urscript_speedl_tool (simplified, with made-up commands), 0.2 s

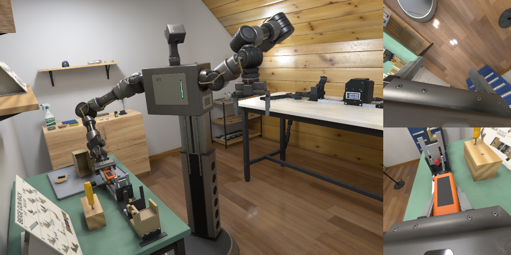R -486 598 1274, 47 45 -76, -85 0 -53, 42. L 214 245 1018, 0 100 0, 88 0 -47, 110. Base. Camera 1527, -2 27 96, 100 9 0

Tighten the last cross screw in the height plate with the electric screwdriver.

right: speedl(in_tool([0.000, 0.000, 0.000, 0.00, 0.00, 0.00]), a=5)
right: rq_move(177)
left: speedl(in_tool([0.000, 0.000, 0.000, 0.00, 0.00, 0.00]), a=5)
left: rq_move(0)
set_base([0.000, 0.000, 0.00])
